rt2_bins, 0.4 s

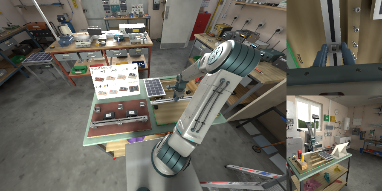R 452 -214 103, -1 0 -100, 100 -1 -1, 30. Base. Camera 0 137 737, 64 -11 -76, -17 -99 0

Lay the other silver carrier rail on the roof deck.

0 127 223 129 128 128 128 209 128 128 128
